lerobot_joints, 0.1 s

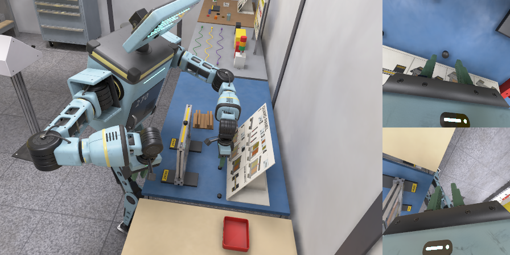R joints 119 79 -97 122 -75 104 74, 319 -384 229, -30 0 -95, -47 -87 14, 24. L joints 94 11 -94 77 78 -81 -83, 503 20 56, -1 0 -100, -49 87 1, 46. Torso joints 467. Base. Camera 775 -950 1043, -33 71 -63, 88 46 6
{"right_j1.pos": 118.8, "right_j2.pos": 78.6, "right_j3.pos": -97.1, "right_j4.pos": 121.7, "right_j5.pos": -74.6, "right_j6.pos": 103.8, "right_j7.pos": 74.1, "right_grip.pos": 22, "left_j1.pos": 94.0, "left_j2.pos": 11.2, "left_j3.pos": -93.6, "left_j4.pos": 77.3, "left_j5.pos": 77.7, "left_j6.pos": -81.0, "left_j7.pos": -83.4, "left_grip.pos": 42, "t1.pos": 466.9, "forward.pos": 0.0, "left.pos": 0.0, "turn_left.pos": 0.0}

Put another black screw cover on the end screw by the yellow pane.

{"right_j1.pos": 118.8, "right_j2.pos": 78.6, "right_j3.pos": -97.1, "right_j4.pos": 121.7, "right_j5.pos": -74.6, "right_j6.pos": 103.8, "right_j7.pos": 74.1, "right_grip.pos": 22, "left_j1.pos": 93.6, "left_j2.pos": 11.1, "left_j3.pos": -93.9, "left_j4.pos": 77.1, "left_j5.pos": 76.9, "left_j6.pos": -80.3, "left_j7.pos": -83.3, "left_grip.pos": 42, "t1.pos": 466.9, "forward.pos": -0.1, "left.pos": 0.2, "turn_left.pos": 0.0}
